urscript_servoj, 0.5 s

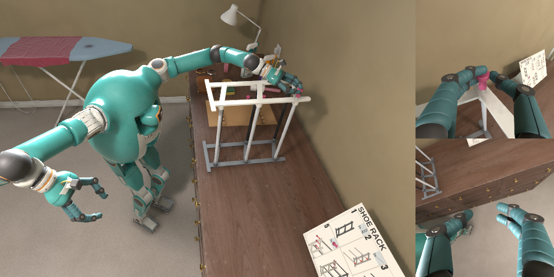R joints -28 99 78 85 117 -97 80, 363 -512 448, 49 31 -81, 35 -93 -14, 42, tips 0 -30 146, 12 29 146, -12 29 146. L joints 96 69 -58 85 -134 52 -42, 733 291 486, 97 0 -26, -1 -100 -6, 9, tips 0 16 145, 12 -4 143, -12 -17 148. Torso joints 471. Base. Camera 777 -698 1105, -29 63 -72, 89 46 4
servoj([-0.4945, 1.7247, 1.3580, 1.4916, 2.0479, -1.7000, 1.3881]) # right
rq_move(171) # right
set_thumb([0.000, -0.030, 0.146]) # right
set_index([0.012, 0.029, 0.146]) # right
set_middle([-0.012, 0.029, 0.146]) # right
servoj([1.6833, 1.2035, -1.0048, 1.4889, -2.3424, 0.9056, -0.7329]) # left
rq_move(237) # left
set_thumb([0.000, 0.016, 0.145]) # left
set_index([0.012, -0.004, 0.143]) # left
set_middle([-0.012, -0.017, 0.148]) # left
set_torso([0.471])
set_base([0.000, 0.000, 0.0000])

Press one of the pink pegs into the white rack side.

servoj([-0.4947, 1.7266, 1.3577, 1.4910, 2.0483, -1.6992, 1.3887]) # right
rq_move(170) # right
servoj([1.6626, 1.2052, -1.0055, 1.5004, -2.3621, 0.8957, -0.7141]) # left
rq_move(255) # left
set_thumb([0.000, 0.016, 0.146]) # left
set_index([0.012, -0.002, 0.143]) # left
set_middle([-0.012, -0.009, 0.145]) # left
